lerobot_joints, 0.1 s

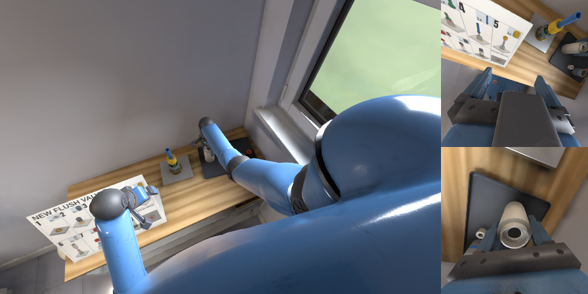R joints 4 30 51 0 -81 70, 598 -248 91, 0 1 -100, 96 29 0, 59. L joints -17 -6 137 0 -111 24, 403 115 308, 33 -10 -94, 9 -99 14, 94. Torso joints 836. Base. Camera 92 -35 949, 48 -27 -83, -50 -87 0
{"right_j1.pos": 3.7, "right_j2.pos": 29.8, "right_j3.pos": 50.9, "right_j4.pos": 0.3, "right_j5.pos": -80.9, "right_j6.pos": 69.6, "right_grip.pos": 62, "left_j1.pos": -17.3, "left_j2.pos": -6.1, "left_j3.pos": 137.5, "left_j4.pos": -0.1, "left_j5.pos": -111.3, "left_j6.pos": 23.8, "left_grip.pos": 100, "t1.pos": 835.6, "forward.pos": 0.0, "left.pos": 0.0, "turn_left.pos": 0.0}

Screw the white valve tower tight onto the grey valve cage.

{"right_j1.pos": 3.6, "right_j2.pos": 29.0, "right_j3.pos": 53.9, "right_j4.pos": 0.3, "right_j5.pos": -83.1, "right_j6.pos": 69.7, "right_grip.pos": 57, "left_j1.pos": -17.3, "left_j2.pos": -6.1, "left_j3.pos": 137.6, "left_j4.pos": -0.1, "left_j5.pos": -111.3, "left_j6.pos": 23.9, "left_grip.pos": 100, "t1.pos": 835.7, "forward.pos": -0.1, "left.pos": 0.0, "turn_left.pos": 0.0}
